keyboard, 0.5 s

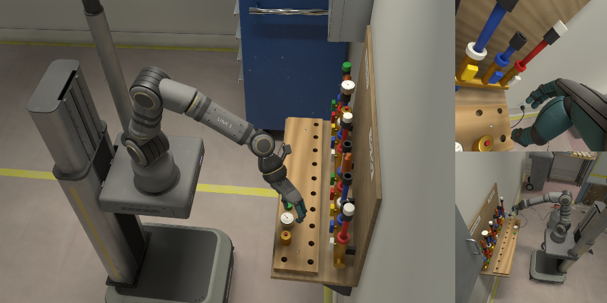R 96 1155 769, 4 100 -6, 57 -7 -82, 46, tips 13 10 104, 20 68 106, 5 69 105. Base. Camera 1348, -5 76 65, 100 7 0

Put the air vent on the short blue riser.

> a11 f96 w4
